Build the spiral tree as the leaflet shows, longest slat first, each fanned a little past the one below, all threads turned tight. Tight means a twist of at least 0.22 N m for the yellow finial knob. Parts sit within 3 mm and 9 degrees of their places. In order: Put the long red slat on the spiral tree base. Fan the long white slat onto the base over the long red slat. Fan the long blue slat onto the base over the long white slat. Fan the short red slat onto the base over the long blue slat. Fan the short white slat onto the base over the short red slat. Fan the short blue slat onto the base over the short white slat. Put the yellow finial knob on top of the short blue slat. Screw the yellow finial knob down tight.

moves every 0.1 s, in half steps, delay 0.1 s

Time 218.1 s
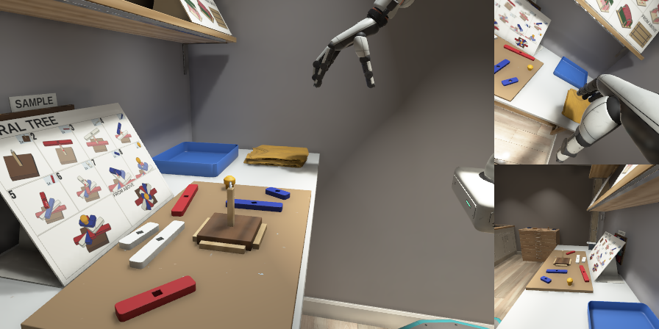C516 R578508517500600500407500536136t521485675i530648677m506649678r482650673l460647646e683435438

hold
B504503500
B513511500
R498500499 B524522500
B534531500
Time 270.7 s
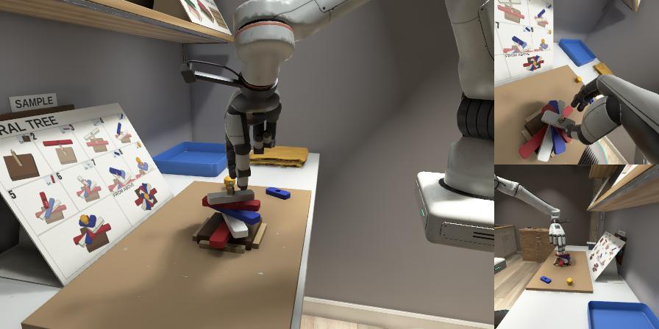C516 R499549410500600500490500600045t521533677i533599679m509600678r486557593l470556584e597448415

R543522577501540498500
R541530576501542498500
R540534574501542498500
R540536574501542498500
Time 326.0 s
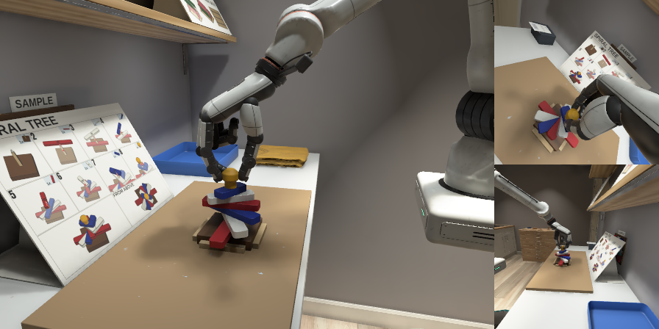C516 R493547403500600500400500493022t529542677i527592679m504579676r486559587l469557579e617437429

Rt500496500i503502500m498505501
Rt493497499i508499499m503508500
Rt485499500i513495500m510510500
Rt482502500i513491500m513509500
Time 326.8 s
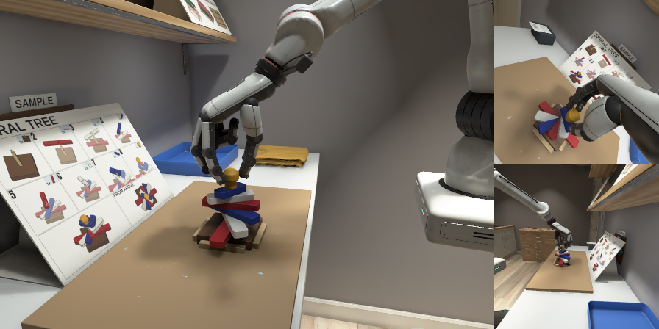C516 R493547403500600500400500493023t511544677i544583678m515592677r486559587l469557579e617437429

Rt510514497i494492497m498490497
Ri494493497m497490497
Rt511514497i494493497m496490497
Rt511515496i493494497m495490497
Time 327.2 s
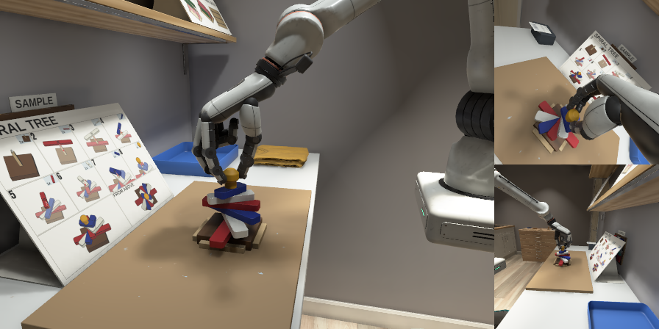C516 R493547403500600500400500493021t514544677i541584679m515589676r486559587l469557579e617437429

Rt511515495i492493497m494489497
Rt511516495i491493497m494489497
Rt510517495i492492497m495488497
Rt509518495i493491497m496489498
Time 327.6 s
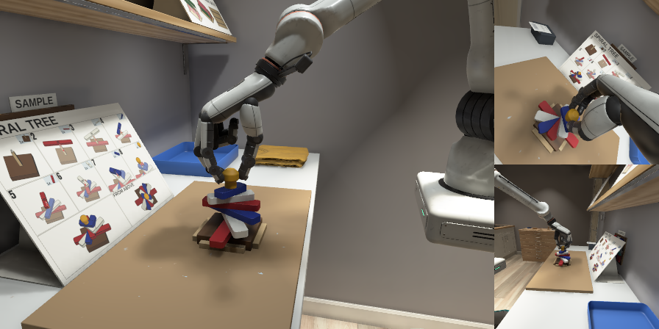C516 R493547403500600500400500493023t522542677i534589679m509584676r486559587l469557579e617437429

Rm498490498
Rt503500500i498501500m497501501
Rt501496500i500504500m495505501
Ri501504500m496506501
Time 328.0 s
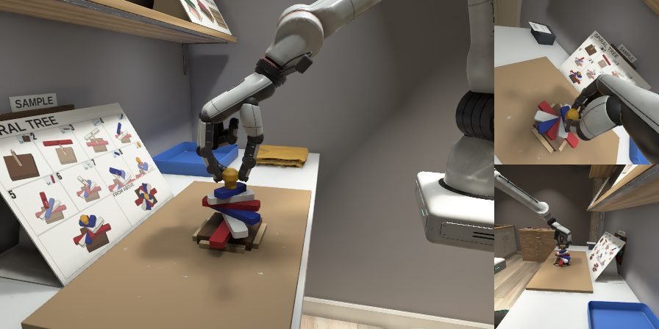C516 R493547403500600500400500493022t529542677i527591679m504578676r486559587l469557579e617437429

Rt496496499i506501499m500507500
Rt488498500i511496500m508509500
Rt483501500i514492500m513510500
Rt485503500i511491500m513507500
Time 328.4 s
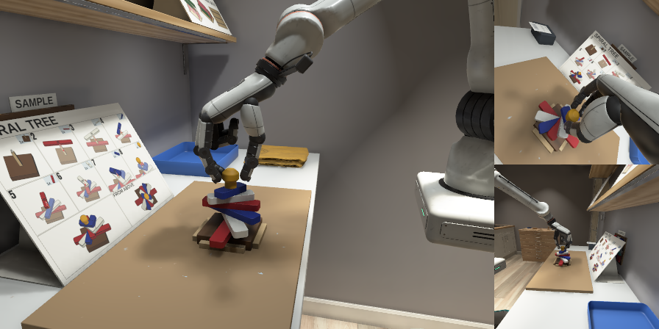C516 R493547403500600500400500493033t521537677i537592679m505590677r486559587l469557579e617437429

Rt493507499i504491499m508500499
Rt502514498i497491498m503493498
Rt507518497i493489497m499489497
Rt510515498i494492498m498489497
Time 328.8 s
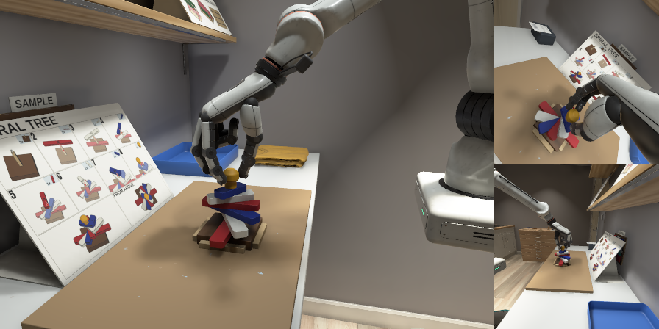C516 R493547403500600500400500493022t511544676i543583678m516591676r486559587l469557579e617437429

hold
Rt511514497i494493497m496490497
R502500501t511514496i493493497m495490497
Rt511515496i492494497m494489497
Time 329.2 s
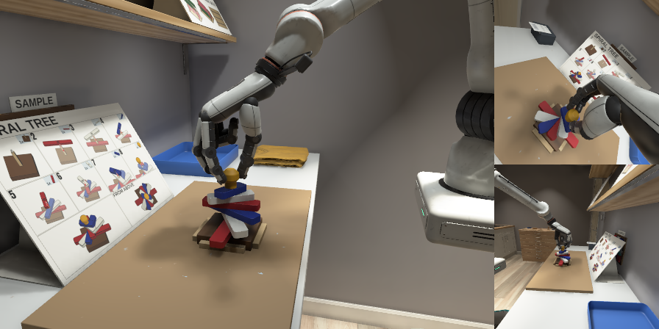C516 R493547403500600500400500493021t515544677i541584679m515589676r486559587l469557579e617437429

Rt511516495i492493497m494489497
Rt511517495i492493497m495489498
Rt510518495i492492497m496489498
Ri494491497m498490498
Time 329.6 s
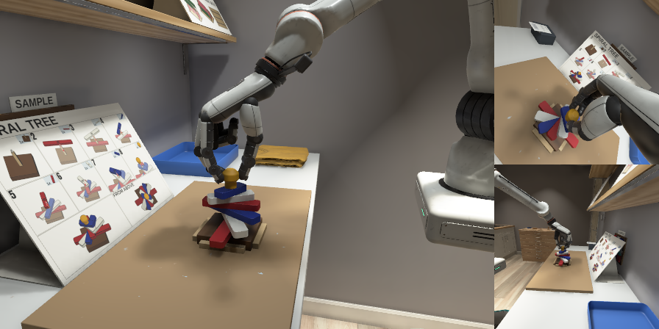C516 R493547403501600500400501493023t523542677i533589679m507583676r486559587l469557579e617437429

Rt503501499i497500499m497500500
Rt502498500i499503500m495503501
Rt502496500i501504500m495505501
Rt499497500i504502500m498505501
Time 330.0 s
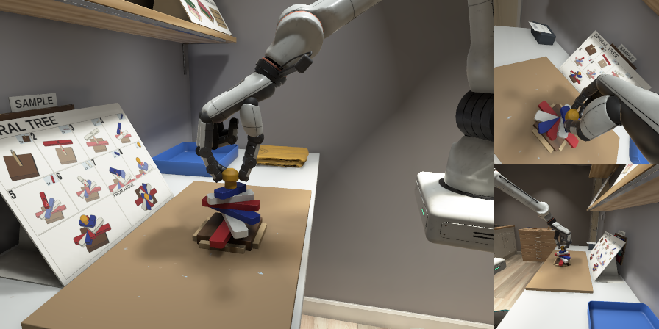C516 R493547403500600500400500493025t528541677i528592679m503581677r486559587l469557579e617437429

Rt491497500i509499500m505508500
Rt484500500i513494500m511510500
Rt483502500i513491500m514509500
Rt490505499i507491499m510504499
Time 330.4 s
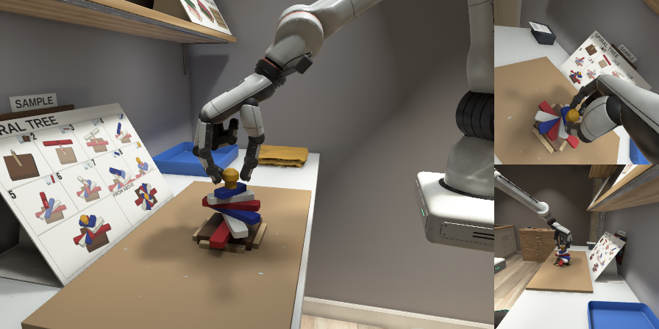C516 R493547403500600500400500493032t521537677i537592679m506590677r486559587l469557579e617437429

Rt499511499i500491499m505496499
Rt505517498i494490498m501490498
Rt507518497i493490498m499489498
Rt510514497i494493498m498490497
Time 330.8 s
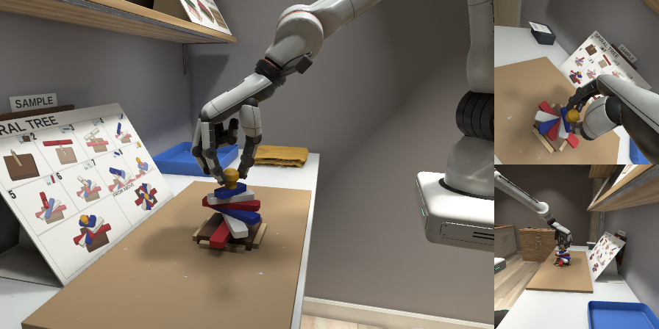C516 R493547403500600500400500493020t512545677i542582679m516590677r486559587l469557579e617437429

Rt511514497m497490497
Rt511514496i494494497m495490497
Rt511515496i493494497m494490497
Rt511516495i491494497m494490497
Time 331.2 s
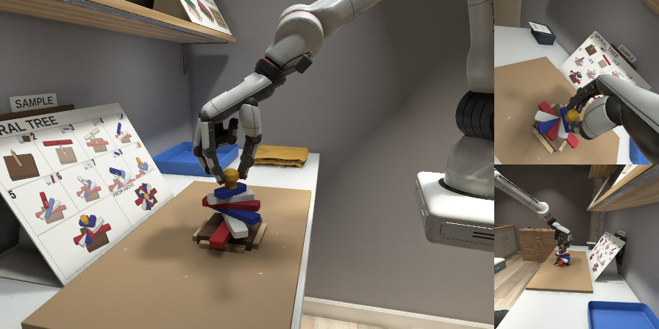C516 R493547403500600500400500493022t516543677i540584679m514588677r486559587l469557579e617437429

Rt511517495i491493497m495489497
Rt510518495i492492497m495489498
Rt508519495i494491497m497489498
Ri496491497
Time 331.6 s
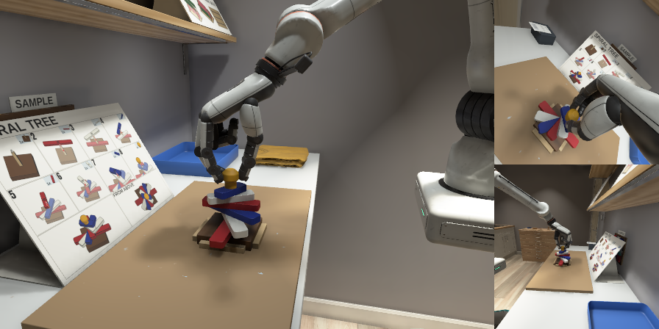C516 R493547403500600500400500493023t525542677i531590679m507582676r486559587l469557579e617437429

Rt502499499i498502499m496502500
Rt501496499i500504499m495505500
Rt500496499i502503499
Rt494497500i507500500m502507501
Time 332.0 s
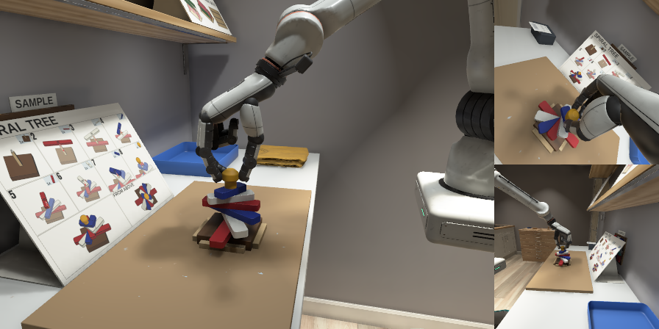C516 R493547403500600500400500493026t529540677i527593678m502581676r486559587l469557579e617437429

Rt487499500i512496500m509509500
Rt483501500i514492500m513510500
Rt487504500i510491500m511506500
Rt495508500i503491500m507499500
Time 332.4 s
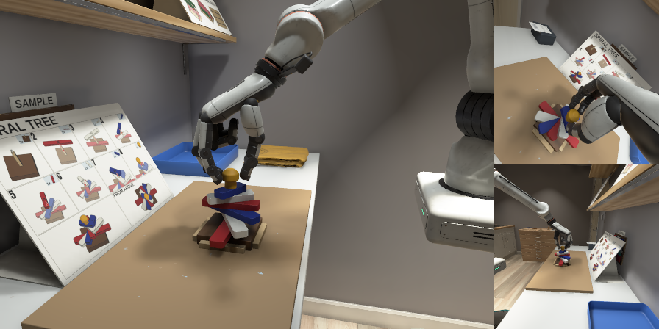C516 R493547403500600500400500493032t517538677i540590678m509591677r486559587l469557579e617437429

Rt503515498i496490498m502492498
Rt507518497i493490497m500489497
Rt510515498i494492498m498490497
Rt510514497i494493498
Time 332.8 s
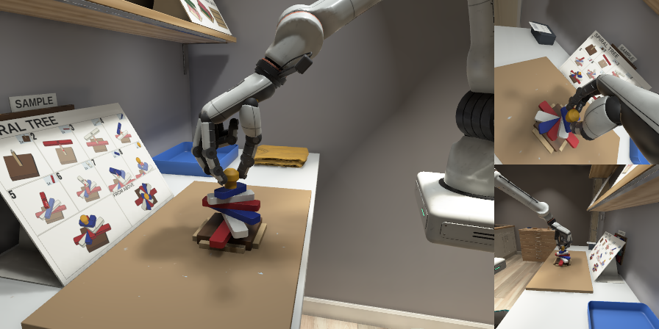C516 R493547403500600500400500493020t512544677i542582678m516590676r486559587l469557579e617437429

Rt511514497i494494498m496490498
Rt511515496i493494497m495490497
Rt511516496i492494497m494490497
Rt511517495i492493497m494489497
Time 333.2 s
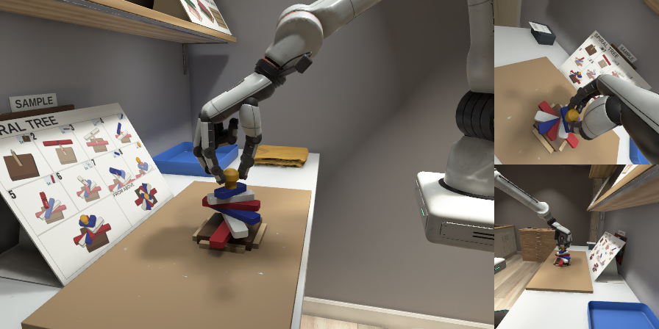C516 R493547403500600500400500493022t517543678i539585679m513587677r486559587l469557579e617437429

Rt510518495i492493497m495489497
Rt509518494i493491496m496489497
Ri494491496m498490497
Rt503500500i497500500m497500501
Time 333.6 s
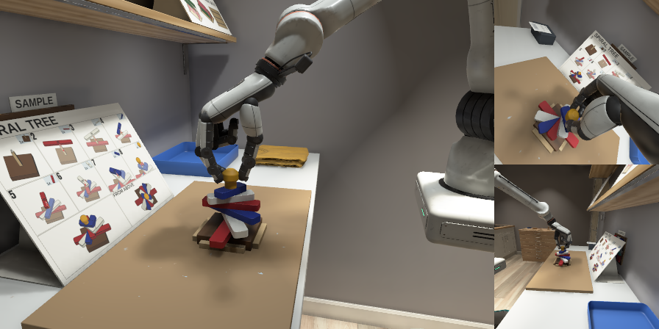C516 R493547403500600500400500493022t526542677i530590679m505581676r486559587l469557579e617437429

Rt501497500i500503500m496504501
Rt501496500i501504500m495505501
Rt497497499i505502499m499506500
Rt490498500i510498500m506508500
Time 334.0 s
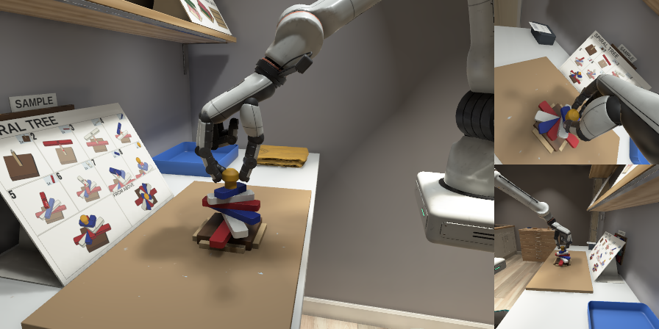C516 R493547403500600500400500493027t529540677i528594679m501583677r486559587l469557579e617437429

Rt483500500i514493500m512510500
Rt484502500i512491500m513508500
Rt491506500i506491500m509502500
Rt500512499i498491499m504495499
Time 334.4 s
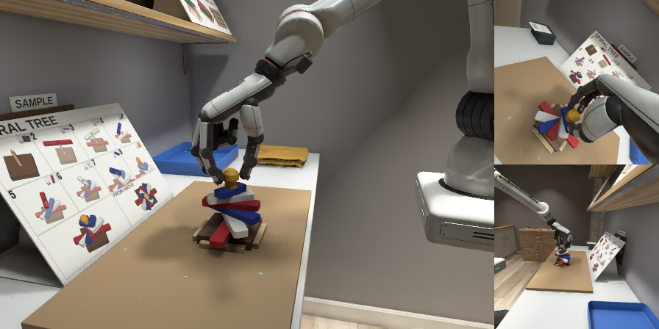C516 R493547403500600500400500493031t514538677i543588679m511593677r486559587l469557579e617437429

Rt506518497i494489498m500490498
Rt511515497i494492498m498488497
hold
Rt511514497i494493497m497491497
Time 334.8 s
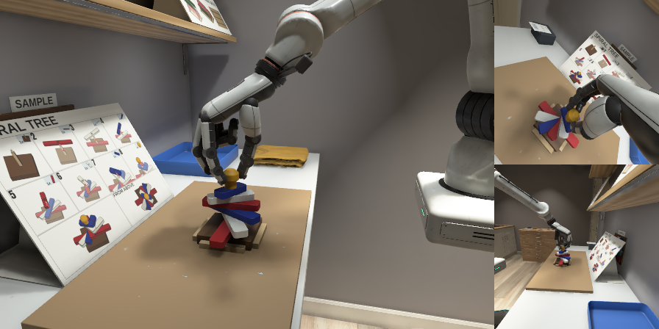C516 R493547403500600500400500493020t512545677i542582679m515589677r486559587l469557579e617437429

Rt510515496i493494497m496491497
Rt511516496i492494497m495490497
Rt511516495i492494497m494490497
Rt510517495i492493497m495489498
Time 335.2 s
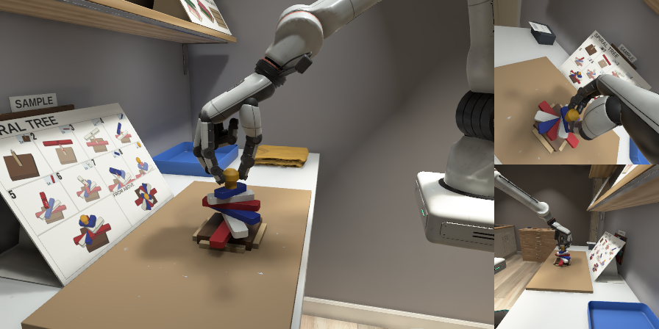C516 R493547403500600500400500493023t518543677i538587679m512586676r486559587l469557579e617437429

Rt509518495i492492497m496489498
Rt507518495i493491497m497490498
Rt504501499i496500499m496499500
Rt502499499i499502499m496502500
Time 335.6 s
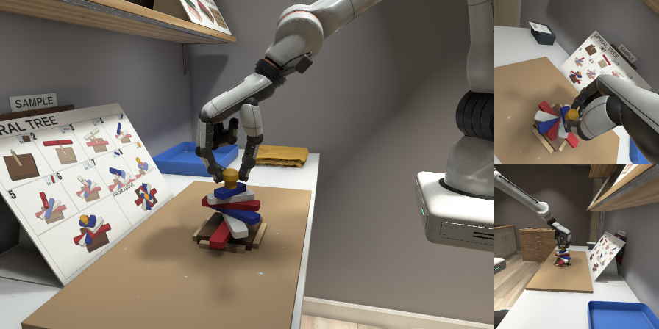C516 R493547403500600500400500493022t527542677i529590679m505580676r486559587l469557579e617437429

Rt502496500i501504500m495505501
Rt499497500i503503500m498505501
Rt493497500i508500500m503508500
Rt486499500i513494500m510510500
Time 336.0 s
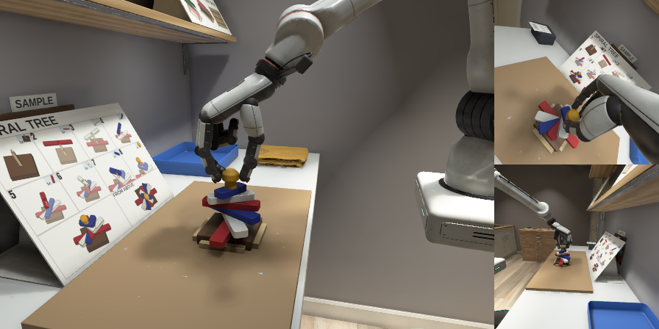C516 R493547403500600500400500493029t529539677i529594679m500583677r486559587l469557579e617437429

Rt483502500i514491500m513509500
Rt488504500i508491500m511505500
Rt496510499i501491499m506497499
Rt504516498i495490498m502491498
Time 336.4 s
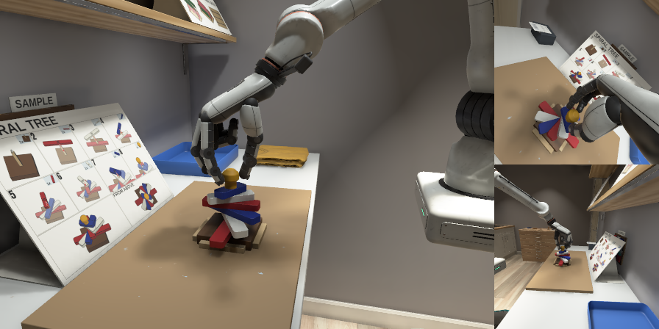C516 R493547403500600500400500493030t512539677i544586679m513594677r486559587l469557579e617437429

Rt507518496i493490497m499489497
Rt510514498i494493498m498490498
Rt511514497i494493498
Ri494494497m496490497
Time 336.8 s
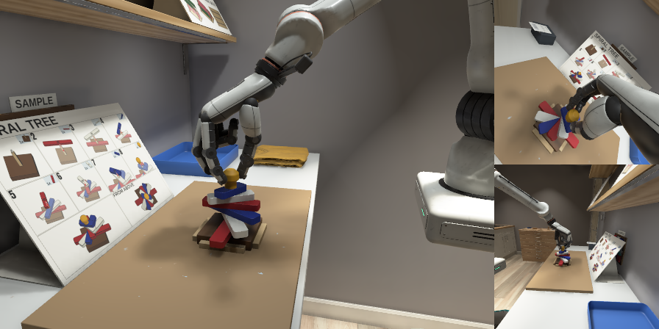C516 R493547403500600500400500493020t512545677i541583679m516589676r486559587l469557579e617437429

R504500501t511515496i493494497m495490497
Rt511516495i492494497m494490497
Rt511517495i492493497m494489497
Rt510518495i492492497m495489497
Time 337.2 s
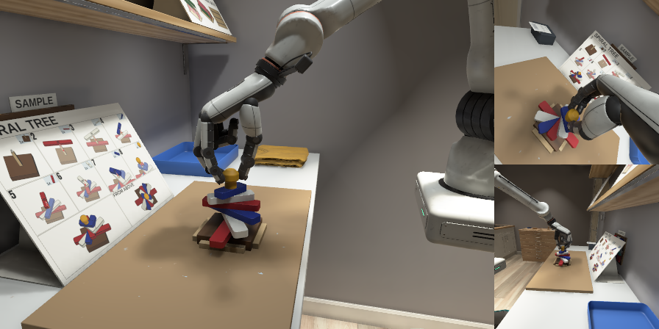C516 R493547403500600500400500493023t519543677i537587679m511586677r486559587l469557579e617437429

Rt509518495i493491497m496489498
Ri495491497
Rt503500499i498501499m497500500
Rt503496499i500504499m495504500
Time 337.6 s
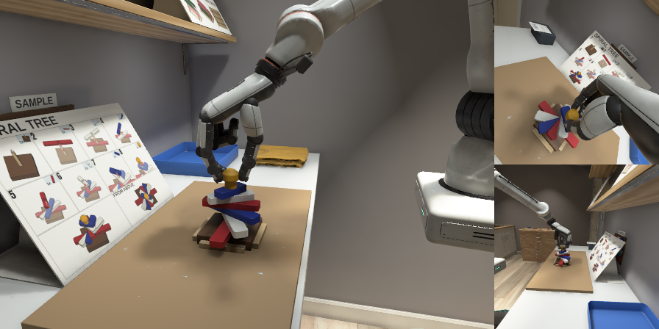C516 R493547403500600500400500493021t528542677i528591679m504579676r486559587l469557579e617437429

Rt501496500i501504500m496505501
Rt496496500i506501500m500507501
Rt488498500i511496500m507509500
Rt483501500i514492500m513510500
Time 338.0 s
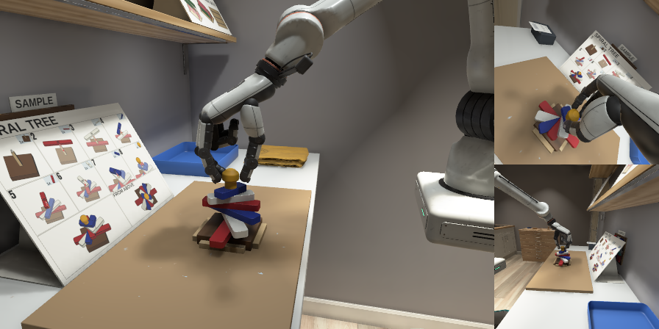C516 R493547403500600500400500493030t529538677i530595679m500584677r486559587l469557579e617437429

Rt485503500i511491500m513508500
Rt493507500i504492500m508501500
Rt502514498i497491498m503493498
Rt507518497i493489497m500489497
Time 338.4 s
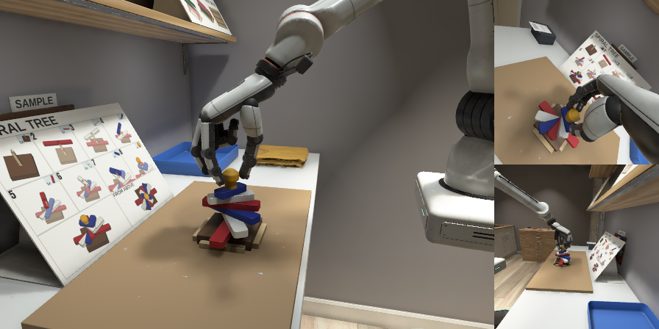C516 R493547403500600500400500493028t511541677i544585679m515594677r486559587l469557579e617437429

Rt510515498i494492498m498489497
Rt510514497
Rt511514497i494493498m496490498
Rt511514496i493494497m495490497
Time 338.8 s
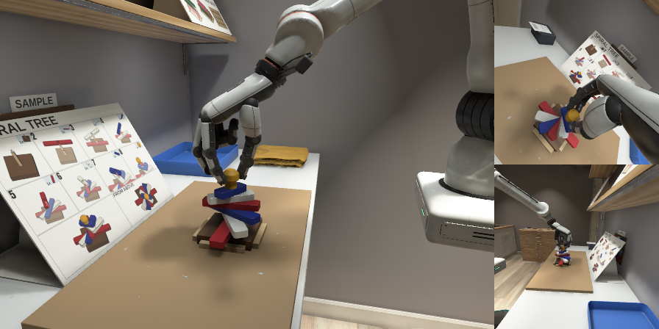C516 R493547403500600500400500493021t513545677i542583679m516589677r486559587l469557579e617437429

Rt512515496i492494497m494489497
Rt512516496i492494497m494489497
Rt512517495i492493497m495488497
Rt511518495i492492497m496488497
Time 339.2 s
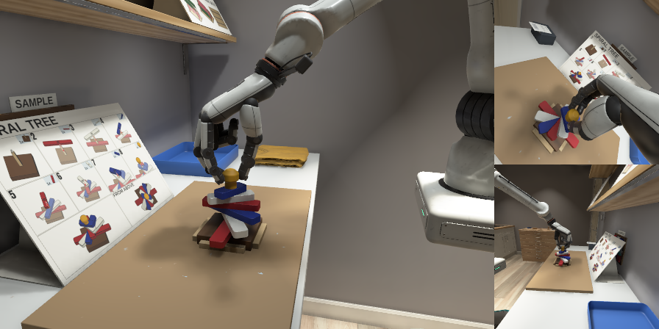C516 R493547403500600500400500493023t519542677i535588679m510586677r486559587l469557579e617437429

Rm497489497
Rt505500499i497500499m497499500
Rt504498499i499503499m496502500
Rt503496500i500504500m495504501
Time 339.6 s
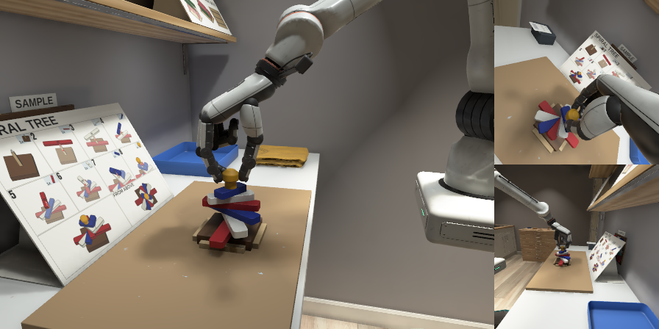C516 R493547403500600500400500493022t527542677i528591679m504580676r486559587l469557579e617437429

Rt499497500i503502500m498505501
Rt491497500i509498500m504508500
Rt485500500i514493500m511510500
Rt483502500i513491500m514509500
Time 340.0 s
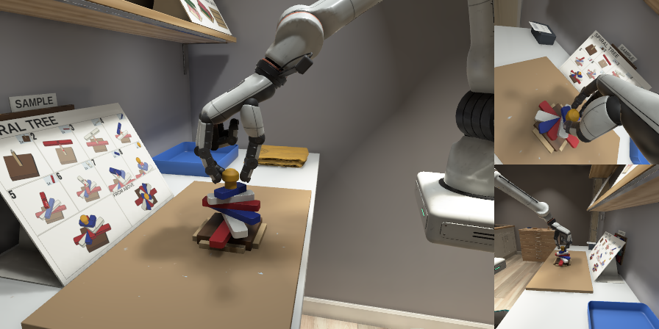C516 R493547403500600500400500493032t524538677i534593679m503588677r486559587l469557579e617437429

Rt490505500i507492500m510504500
Rt498511499i499491499m505496499
Rt505517498i494490498m501490498
Rt507518496i493490497m499489497
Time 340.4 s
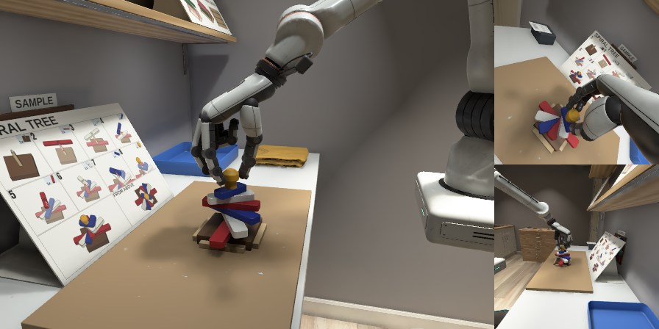C516 R493547403500600500400500493024t511543677i544584679m515593677r486559587l469557579e617437429

Rt510514497i495492497m498490497
Rt511514497i495493497m497490497
Rt512514496i494494497m495490497
Rt512514496i492494497m494489497
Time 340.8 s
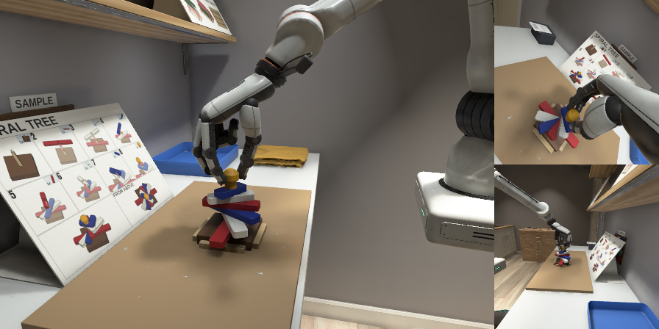C516 R493547403500600500400500493020t513545677i541583678m516589677r486559587l469557579e617437429

Rt513515496i491494497m494489497
Rt513516495i491493497m494488497
Rt512517495i492493497m495488497
Rt511518495i494492497m497488497
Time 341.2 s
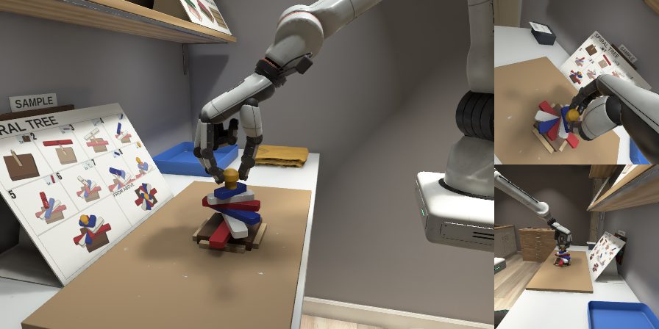C516 R493547403500600500400500493023t519542677i533588679m509585677r486559587l469557579e617437429

Rt510519495i496491497m499490497
Rt507499500i499501500m496501501
Rt506496500i500504500m494506502
Rt504495500i502503500
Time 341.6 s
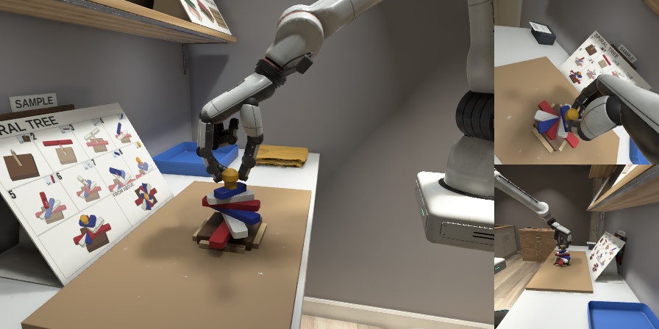C516 R493547403500600500400500493021t525542677i528592679m504578676r486559587l469557579e617437429

Rt495496499i507500499m502508500
Rt487498500i512495500m509510500
Rt483501500i514492500m514510500
Rt487504500i510491500m512506500
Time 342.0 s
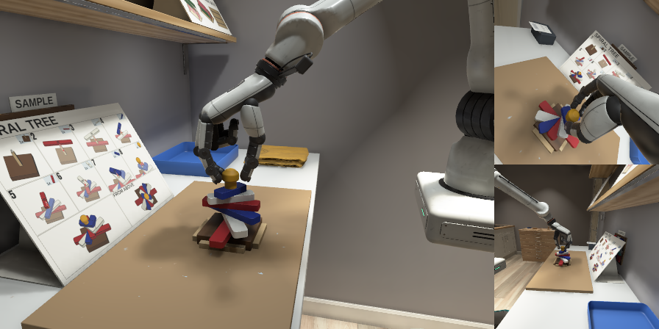C516 R493547403500600500400500493032t523537677i535593678m504588677r486559587l469557579e617437429

Rt495509499i502491499m507499499
Rt503515498i496490498m502492498
Rt507518497i493490497m499489497
Rt510514498i494492498m498489497
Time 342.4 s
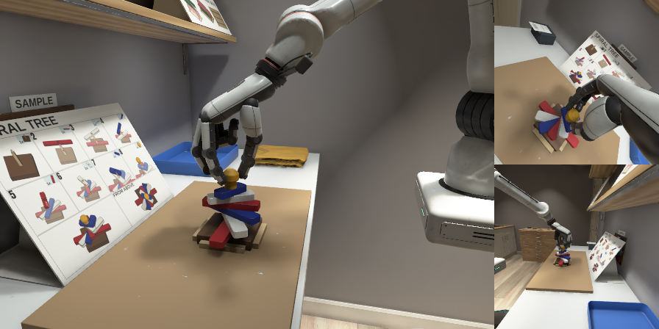C516 R493547403500600500400500493021t512544676i543583678m516591676r486559587l469557579e617437429

Ri494493498
Rt511514497i494493498m496490497
Rt512514496i493494497m495490497
Rt513515496i492494497m493489497
